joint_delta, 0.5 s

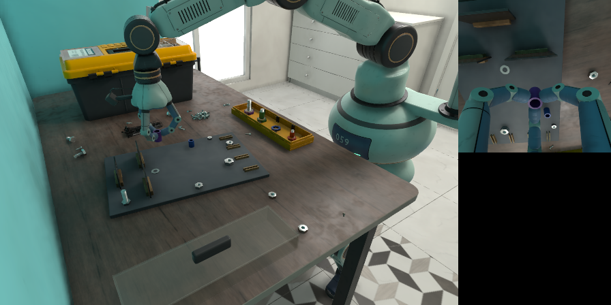R joints 15 48 52 3 69 120, 616 -172 76, 0 0 -100, -72 -69 0, 15, tips 0 -15 132, 14 8 132, -13 8 132. Torso joints 161. Base. Camera 835 505 453, -46 -71 -53, -83 55 -1

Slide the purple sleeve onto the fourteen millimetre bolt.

R563322831519354420485t500502499i496498497m505498497 B500500500
